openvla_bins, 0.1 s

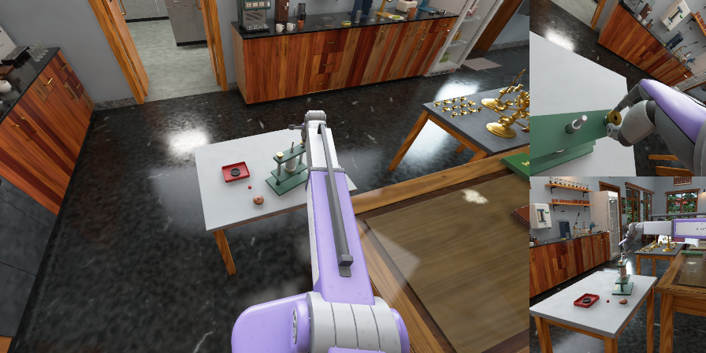R 186 -167 1049, 0 66 75, 10 -75 65, 7, tips 15 27 122, 16 65 123, 7 33 70, -8 29 64, -17 31 56. Base. Head -12 49. Camera 920, 0 -66 -75

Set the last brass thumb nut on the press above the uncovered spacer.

128 128 127 128 129 129 14 128 125 129 129 131 129 128 128 128 128 128 130 128 128 128 128 128 128 128 128
